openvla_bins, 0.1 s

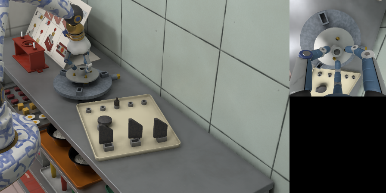R -251 -123 1943, 4 70 71, 98 -15 9, 47, tips 0 -31 147, 27 15 147, -28 16 147. Base. Camera 1040, 4 -85 -53

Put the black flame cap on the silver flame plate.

133 135 118 124 129 129 114 128 128 128 128 128 128 128 128 128 128 128 128
